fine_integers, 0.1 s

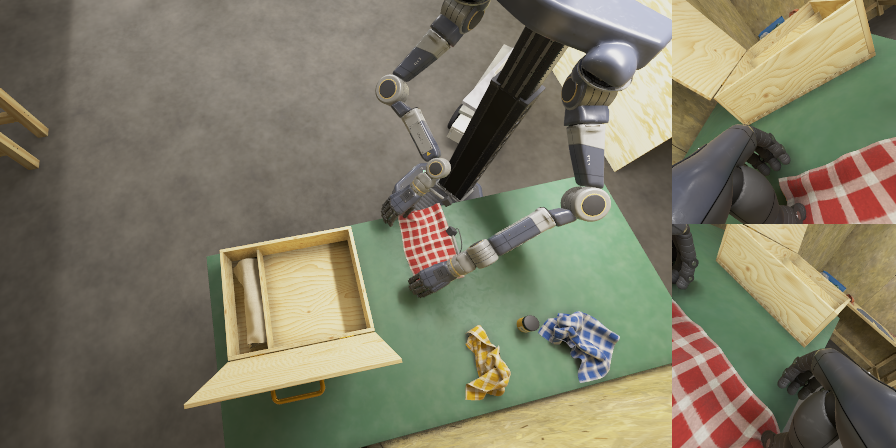R 528 30 872, 18 3 -98, 96 -23 17, 51, tips 16 10 124, 21 77 125, 4 77 125, -13 77 122, -28 79 110. L 637 235 872, 14 -12 -98, -93 33 -17, 48, tips 15 -14 124, 21 -77 125, 4 -77 125, -13 -77 121, -28 -79 109. Base. Camera 1041 257 2060, -27 -28 -92, -72 69 0
52835,3017,87165,23864,18904,2384,5145,1567,1038,12385,2144,7664,12518,371,7701,12527,-1269,7743,12156,-2760,7934,10957,63747,23452,87194,-17714,25274,-2709,4775,1540,-1386,12442,2123,-7652,12537,391,-7670,12548,-1254,-7728,12127,-2795,-7902,10945,0,0,0

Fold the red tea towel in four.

53044,2911,87046,23809,18862,2450,4956,1367,1338,12485,2141,7732,12519,374,7757,12523,-1266,7808,12158,-2760,7989,10954,63931,23294,87137,-17686,25226,-2790,4711,1529,-1514,12492,2121,-7701,12540,396,-7703,12545,-1252,-7777,12129,-2785,-7863,10941,6,-4,-2
